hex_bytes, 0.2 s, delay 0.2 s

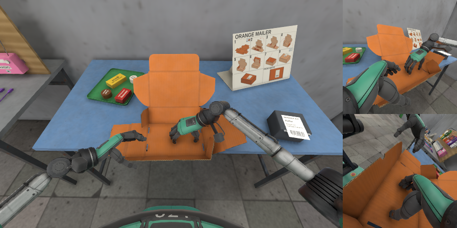R 59 560 310, -1 100 0, -100 -1 -2, 76, tips 15 0 124, 21 91 125, 4 91 125, -12 92 122, -28 94 108. L -117 481 220, 75 66 -3, -21 20 -96, 83, tips 15 3 124, 21 -96 126, 4 -96 125, -12 -96 122, -28 -95 107. Base. Head 0 48. Camera 577, 0 77 63, 100 0 0

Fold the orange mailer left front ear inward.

80080080080080080040D80A7F08068008008008008008008008008008008008007A283080793C6A1A801897FF80C7FF8008008008008008008008008007FB7F47FA800800800800800
